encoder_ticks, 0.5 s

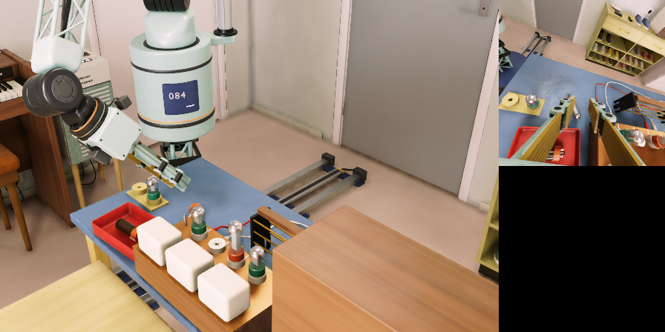R joints 24 55 83 36 71 16, 829 -147 140, -9 65 -76, 88 41 24, 36. Torso joints 156. Base. Camera 1890 -290 797, -82 25 -51, 30 95 -2
2318,2679,2989,2456,2851,2225,36,156,0,0,2048

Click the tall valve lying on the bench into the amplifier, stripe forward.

2201,2763,2833,2185,2952,2222,36,156,0,0,2048
